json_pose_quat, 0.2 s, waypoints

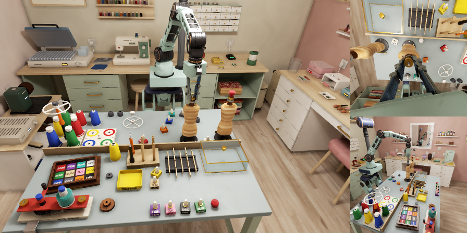R 569 118 1154, 0 0 -100, 31 -95 0, 28. Base. Camera 1508 -73 1683, -82 9 -57, 9 100 3
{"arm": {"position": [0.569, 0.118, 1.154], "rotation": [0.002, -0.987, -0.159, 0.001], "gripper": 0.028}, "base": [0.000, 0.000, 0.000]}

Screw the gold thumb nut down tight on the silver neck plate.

{"arm": {"position": [0.569, 0.118, 1.155], "gripper": 0.037}}
